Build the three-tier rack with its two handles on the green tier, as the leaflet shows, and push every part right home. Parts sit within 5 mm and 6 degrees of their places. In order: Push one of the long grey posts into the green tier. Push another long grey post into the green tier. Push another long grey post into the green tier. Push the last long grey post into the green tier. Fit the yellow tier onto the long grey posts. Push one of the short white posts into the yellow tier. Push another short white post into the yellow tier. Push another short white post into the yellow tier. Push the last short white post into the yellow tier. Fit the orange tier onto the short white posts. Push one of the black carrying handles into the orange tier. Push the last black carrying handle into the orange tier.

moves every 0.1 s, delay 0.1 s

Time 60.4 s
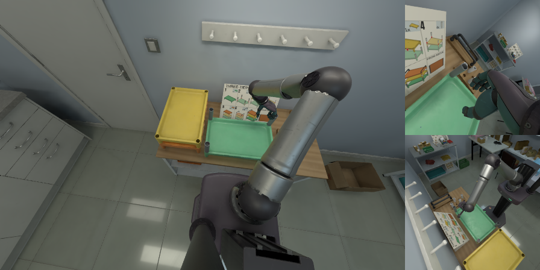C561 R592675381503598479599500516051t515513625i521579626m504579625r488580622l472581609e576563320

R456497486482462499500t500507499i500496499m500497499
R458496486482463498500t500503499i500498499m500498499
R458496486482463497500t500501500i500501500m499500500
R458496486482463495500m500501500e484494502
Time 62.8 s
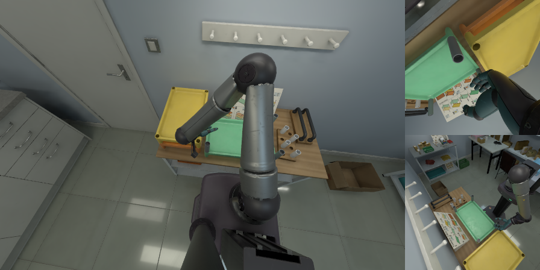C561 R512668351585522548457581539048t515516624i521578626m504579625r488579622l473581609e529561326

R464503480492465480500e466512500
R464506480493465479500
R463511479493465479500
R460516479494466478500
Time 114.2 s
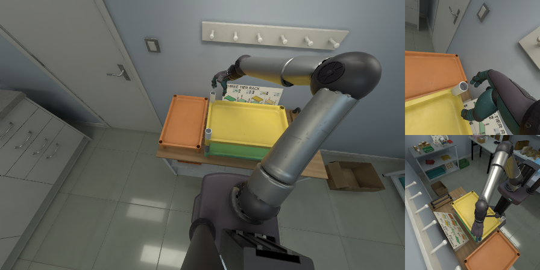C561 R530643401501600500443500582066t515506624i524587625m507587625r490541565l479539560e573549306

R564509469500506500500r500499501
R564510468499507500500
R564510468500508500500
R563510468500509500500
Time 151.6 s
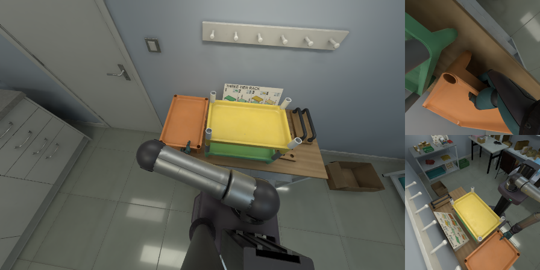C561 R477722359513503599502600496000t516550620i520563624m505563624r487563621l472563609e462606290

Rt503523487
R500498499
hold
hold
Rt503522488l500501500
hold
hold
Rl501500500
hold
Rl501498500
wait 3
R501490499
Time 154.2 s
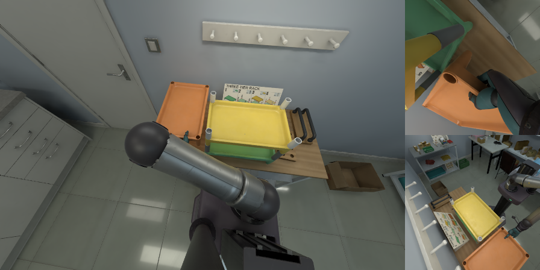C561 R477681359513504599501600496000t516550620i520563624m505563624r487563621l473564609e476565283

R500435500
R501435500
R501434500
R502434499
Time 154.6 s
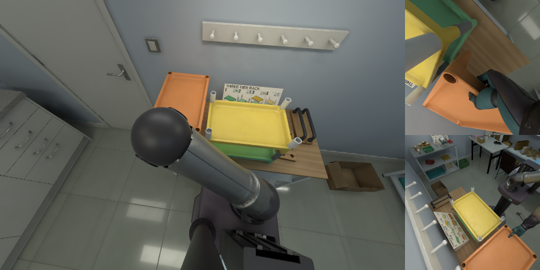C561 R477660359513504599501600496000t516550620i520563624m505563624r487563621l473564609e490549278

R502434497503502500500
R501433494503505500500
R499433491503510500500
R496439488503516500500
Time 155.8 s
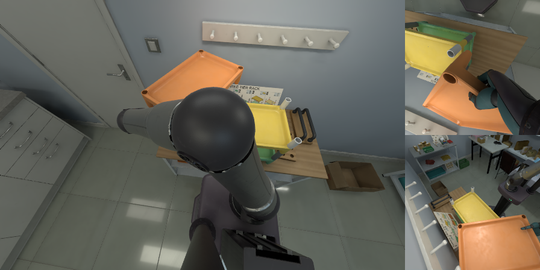C561 R478622351565505576498600494000t516550620i520563624m505563624r487563621l473563609e501541275

R511497504502527499500e476518514
R513497508502527499500
R516497511502527499500
R518496514502527499500
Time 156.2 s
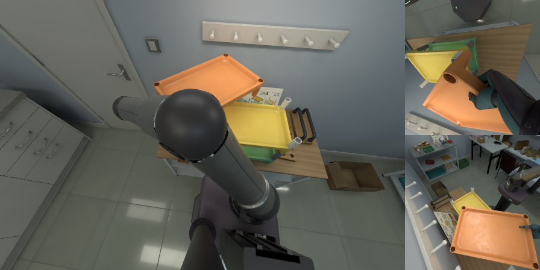C561 R483621352585506552497600495000t516550620i520563624m505563624r487563621l473563609e495546281

R521496516501527498500
R524497518501527498500
R528497520501526498500
R536497520501526498500
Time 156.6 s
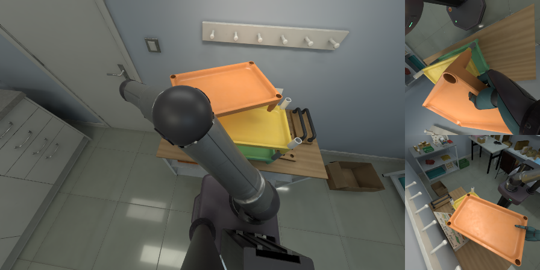C561 R490621356597506523495600495000t516550620i520563624m505563624r487563621l473563609e492552290

R543496518502526497500
R553496511502523497500
R558497503502518496500
R555498494502512497500
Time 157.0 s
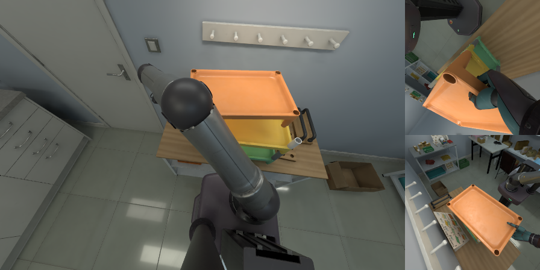C561 R504620361600506495494600496000t516550620i520563624m505563624r487563621l473563609e496553298

R546500489
R530504490
R517508493
R508508497
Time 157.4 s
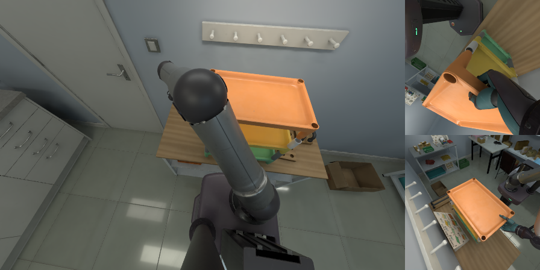C561 R518621358599505487494600498000t516550620i520563624m505563624r487563621l473563609e500550297

hold
hold
R501499498500500497500
hold
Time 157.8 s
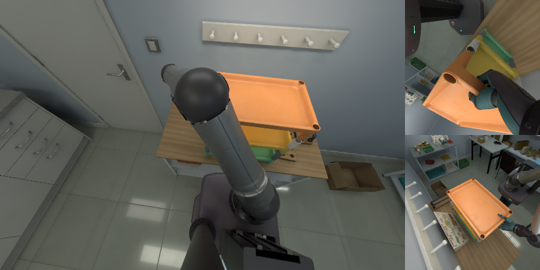C561 R519623358599505488494600498000t516550620i520563624m505563624r487563621l473563609e501550297

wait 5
R502499498
hold
hold
hold
Re495503499
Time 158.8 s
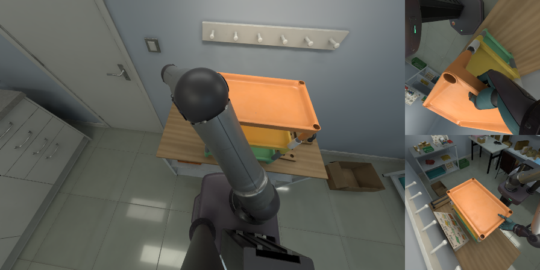C561 R519623358599505487495600497000t516550620i520563624m505563624r487563621l473563609e500550297

Re488505494
Re479509490
R501499498e472512486
R501499498500500497500e468515483
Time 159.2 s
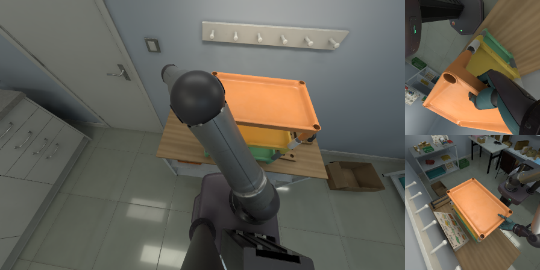C561 R519623358599505487495600497000t516550620i520563624m505563624r487563621l473563609e496551295

Re468517484
Re469519484
R501498499501500497500e469521485
Re471521486
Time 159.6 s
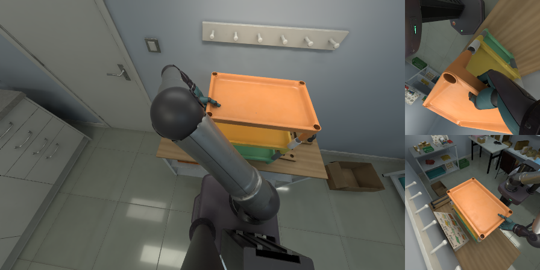C561 R519623358599505487495600497000t516550620i520563624m505563624r487563621l473563609e488556291

Re476518488
Re487511494
hold
hold
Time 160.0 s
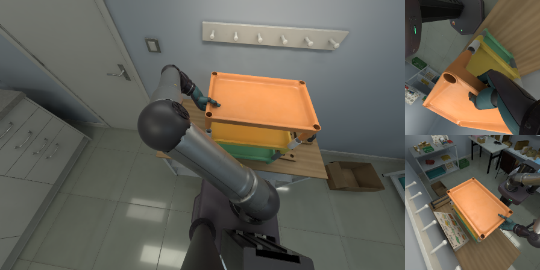C561 R519623358599504487495600497000t516550620i520563624m505563624r487563621l473563609e483559288

hold
hold
R502502499
R503506500e495506502
R504509500e495507503
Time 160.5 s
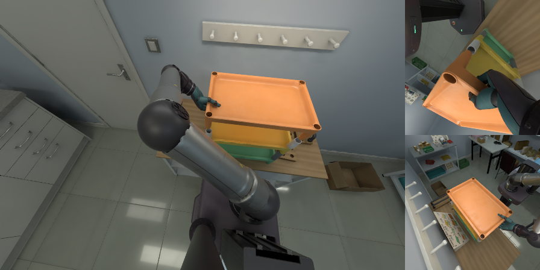C561 R519624358599504487495600497000t516550620i520563624m505563624r487563621l473563609e482560288

R504510500e495508503
R503510500e495508503
R503510500e494508503
R502509500e494508502
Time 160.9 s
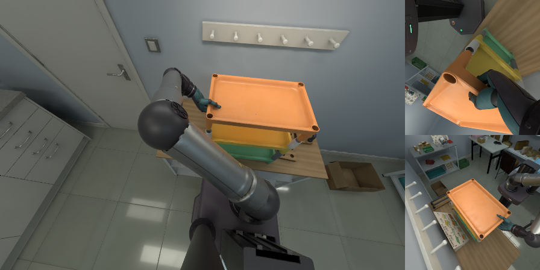C561 R520627358599504487495600497000t516550620i520563624m505563624r487563621l473563609e482561289

R502509499e494508502
R501508497e495507500
R501506496e495505499
R501506496e495505499
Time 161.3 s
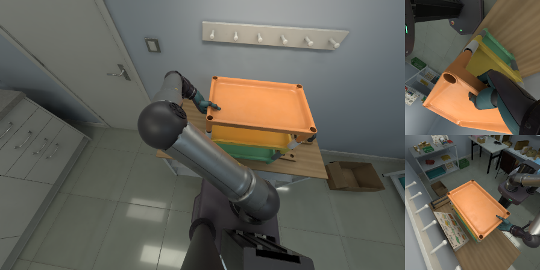C561 R520630358599504487495600497000t516550620i520563624m505563624r487563621l473563609e481562290

R501507497e494507500
R501509498e494508500
R500509498501500497500e493509500
R500510498501500496500e492510500
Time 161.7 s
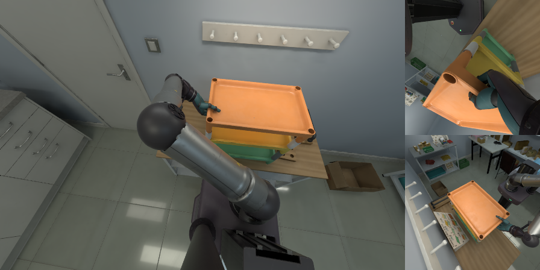C561 R520633358599504488495600498000t516550620i520563624m505563624r487563621l473563609e480564290

R500509498e492510500
R501507498e494508500
R501503498501500497500e496505499
Re497504499
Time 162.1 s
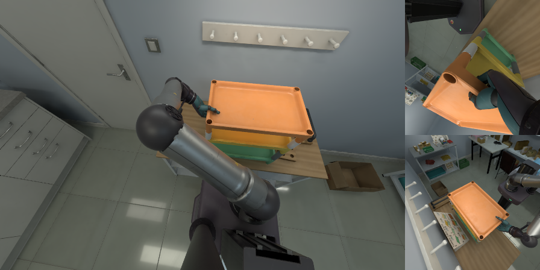C561 R520636358599503488497600498000t516550620i520563624m505563624r487563621l473563609e479565291

Re497504499
Re496504499
Re496504499
Re496504499
Re496505499
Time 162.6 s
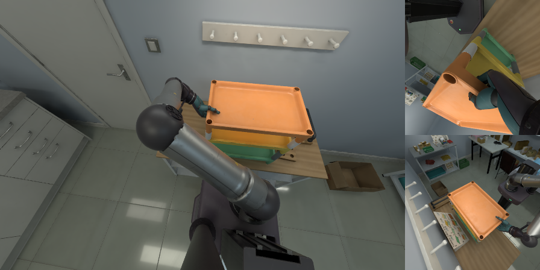C561 R520636358599503488497600498000t516550620i520563624m505563624r487563621l473563609e479565291

R501499499500500500500t501512495i500490497m500495498r500496499l499500500
Rt500501500i500500501m500499500r500500501l500501500
Rt500498500i500502500m500502500r500502500l500502500
Rt500496500i500504500m500504500r500504500l500504500
Rt500482502i500511500m500511500r500509499l500510500
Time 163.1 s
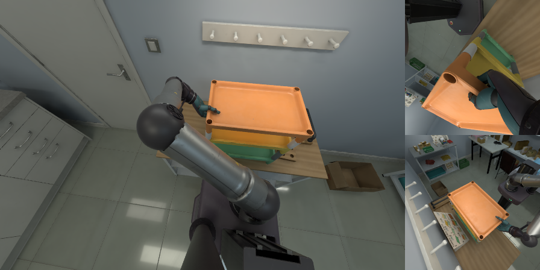C561 R520636358599504488495600498003t516547621i520565625m504565624r487564622l473565609e479565291

Rt499466502i500520500m500518500r500516500l500515500
Rt499471503i500513501m500512501r501512500l500513500
Ri500504500m500505500l500508499
Rm500499501
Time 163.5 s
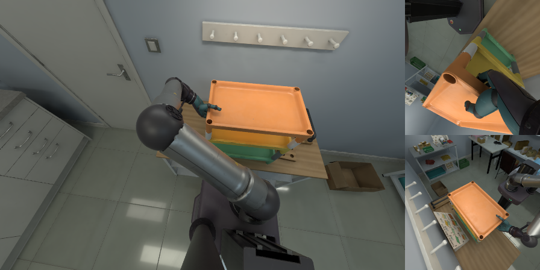C561 R520636358599503488497600498049t515517624i521582625m504580625r487579621l473580610e479565291

Rr500501500l500501500
hold
hold
R488500500
R475500501
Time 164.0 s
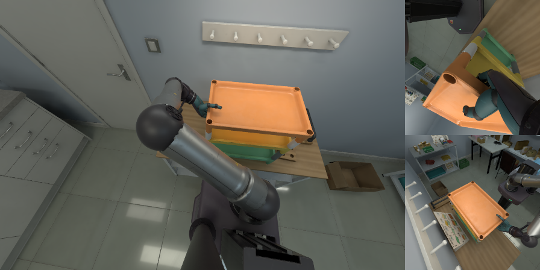C561 R519636358599503488497600498050t515514624i520579625m504579626r488580621l473582609e479566291

R463500503
R459500503
R458499504
R459496503
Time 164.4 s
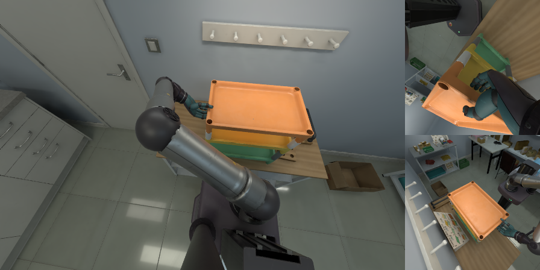C561 R506636359599503488497600498050t515514624i520579625m504579626r488580621l473582609e476570292

R465486503500500504500
R473475502501500509500e504493499
R485464501502500515500
R494460499503500520500
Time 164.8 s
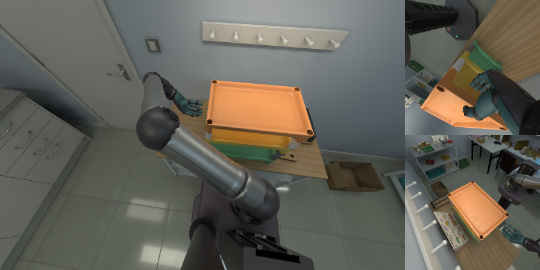C561 R496630361599511488489599499050t515514624i520579625m504579626r488580621l473582609e478569292

R500458498503500523500
R502459498503500523500
R503462499502500519500
R502468499501500513500
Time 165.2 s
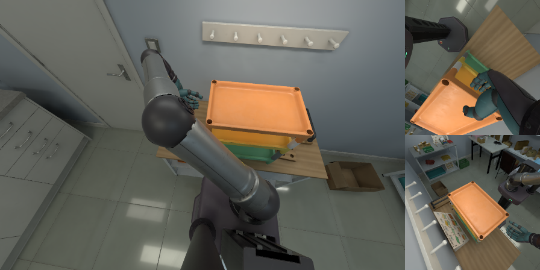C561 R495618361593536489464593502050t515514624i520579625m504579626r488580621l473582609e488555288

R502479499501500507500
hold
hold
R501498498
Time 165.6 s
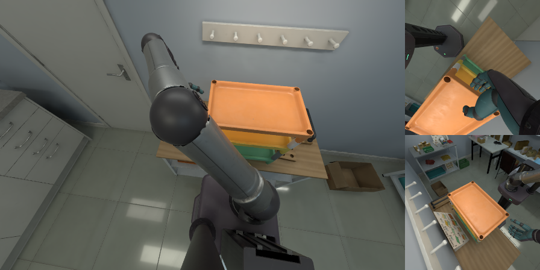C561 R495613361590542489459591503050t515514624i520579625m504579626r488580621l473582609e491552288

hold
hold
B500498500
B500493500
B500486500
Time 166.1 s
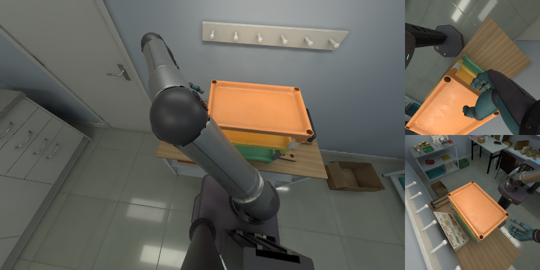C561 R495613361590541489459591503050t515514624i520579625m504579626r488580621l473582609e492551287

B500478500
B500469500
B500462500
B500455500
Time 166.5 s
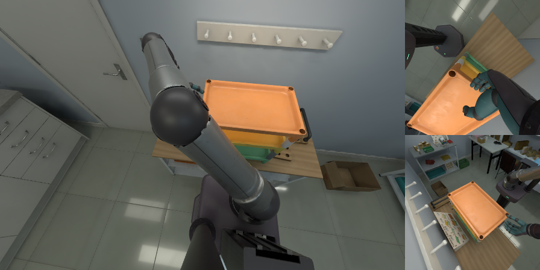C561 R496613361590541489459591503050t515514624i520579625m504579626r488580621l473582609e492551287

B500449500
B501443501
B501439501
B500435501
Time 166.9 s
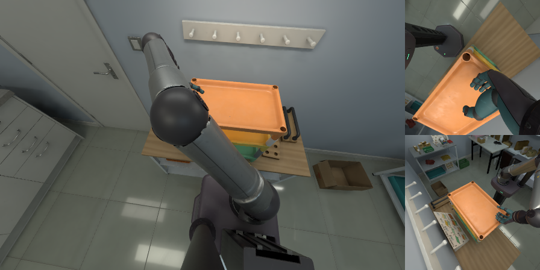C561 R496613361590541489459591503050t515514624i520579625m504579626r488580621l473582609e492551287

B500431500
B500427500
B500425500
B500424500
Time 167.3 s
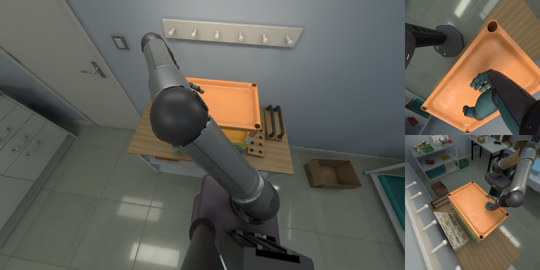C561 R496613361590541489459591503050t515514624i520579625m504579626r488580621l473582609e491551287

B501424501
R500500499 B501425501
B500426501
B500428500
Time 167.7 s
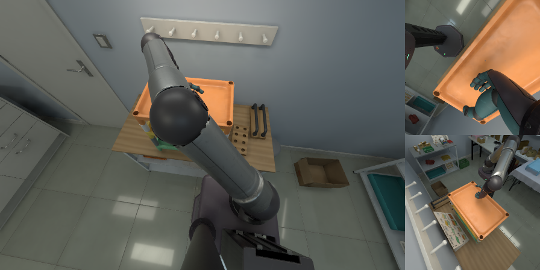C561 R495613361590541489459591503050t515514624i520579625m504579626r488580621l473582609e491552287

B500430500
B500434500
B500439500
B500445500
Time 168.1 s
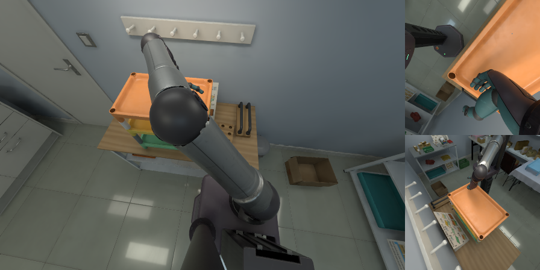C561 R495613361590541489459591503050t515514624i520579625m504579626r488580621l473582609e490552288

B501450500
B500456501
B500463501
B500471500
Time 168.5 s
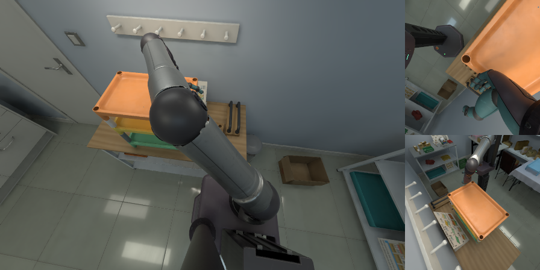C561 R495613361590541489459591503050t515514624i520579625m504579626r488580621l473582609e490552288

B500478500
B500486500
hold
hold
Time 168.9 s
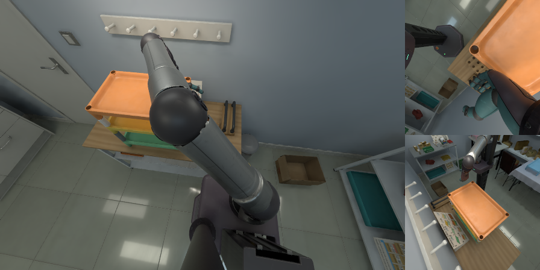C561 R495613361590541489459591503050t515514624i520579625m504579626r488580621l473582609e490552288

hold
R510502509501501500500 B500499500
R522506521502504500500
R533515536506511499500
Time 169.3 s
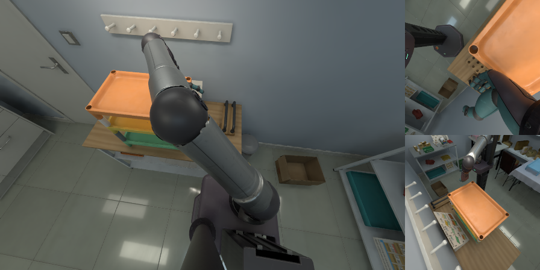C561 R498614363590541489459591504050t515514624i520579625m504579626r488580621l473582609e492552290

R537523544510518498500
R537529547515526496500
R537529545519531496500
R535526540521534495500e497533537
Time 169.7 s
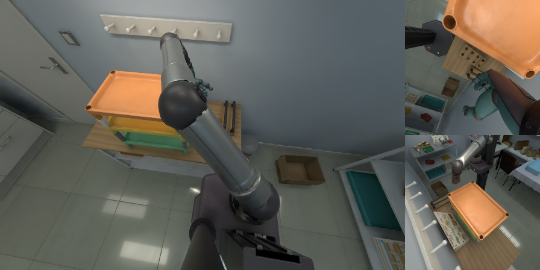C561 R509622378587541471466590527050t515514624i520579625m504579626r488580621l473582609e491561302

R532523535522535496500
R529521532522536496500
R528521531523536496500
R529520531523536495500
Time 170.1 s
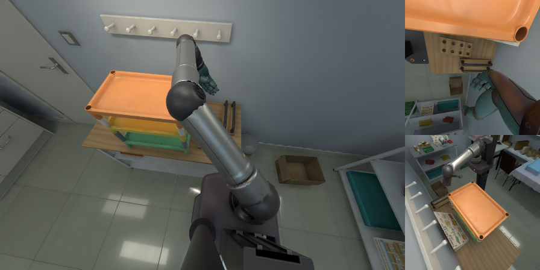C561 R518630388572547449488581558050t515514624i520579625m504579626r488580621l473582609e492570313

R529520530523535495500
R529519530523535496500
R528519529524535496500
R528520528524535496500
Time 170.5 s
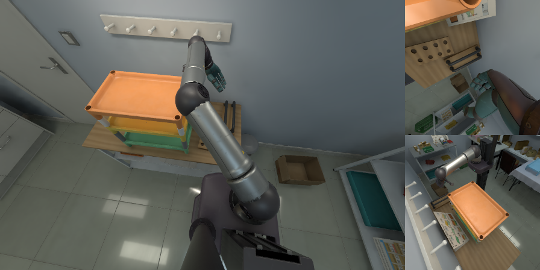C561 R526637398551559437520563575050t515514624i520579625m504579626r488580621l473582609e495579322

R527522526524535496500e510527520
R525525523525535497500e507526517
R523527520525535497500
R520530516525535497500
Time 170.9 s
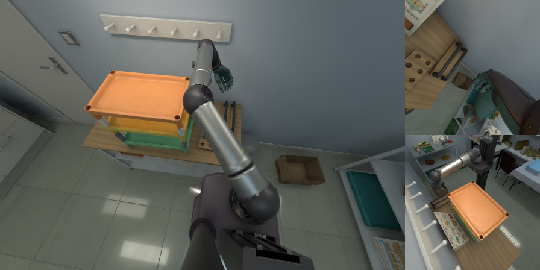C561 R534646407529575440553540575050t515514624i520579625m504579626r488580621l473582609e498587328

R518533513525535497500
R515536511525535497500
R514537509526534497500
R513539508526534497500
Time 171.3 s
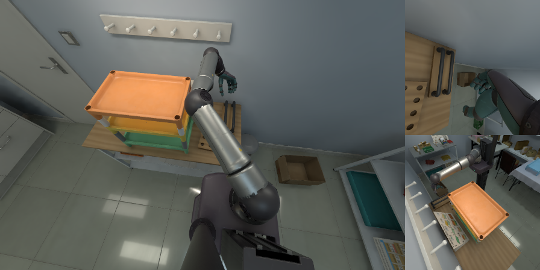C561 R538658412510589456581518556050t515514624i520579625m504579626r488580621l473582609e497594330

R513540507526534497500
R512541507526534498500
R512543507526534498500e494535503
R513549509526533498500e497541504
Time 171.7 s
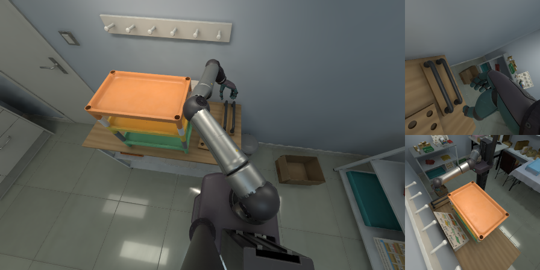C561 R541673416501598482597504523050t515514624i520579625m504579626r488580621l473582609e495603331

R514555510525532498500e502546506
R515561513522526498500
R515562513517520499500
R512556511511512500500
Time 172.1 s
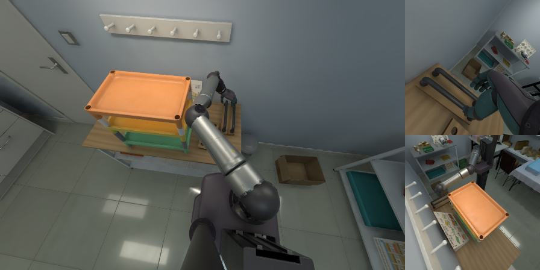C561 R546692421501600507600499492050t515514624i520579625m504579626r488580621l473582609e497618334

R509548507
R505537503
R503528501501501500500
R502516500
